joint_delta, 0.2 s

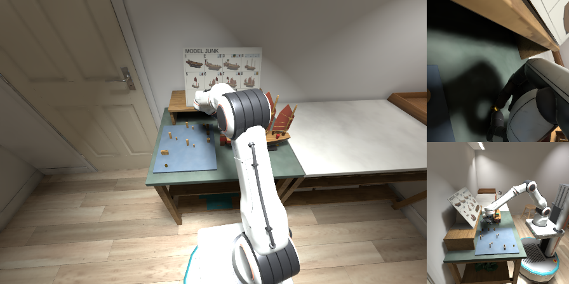R joints -10 35 87 -69 83 58, 654 -48 3, -33 -19 -92, 51 -86 -1, 0, tips 24 52 153, 26 80 156, 9 61 101, -14 57 90, -30 56 81. Torso joints 382. Base. Head -8 47. Camera 21 146 648, 67 -10 -73, -14 -99 0

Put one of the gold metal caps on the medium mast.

R498491514499463490501t500500500i500500500m500500496r500500496l501501497 B500500500
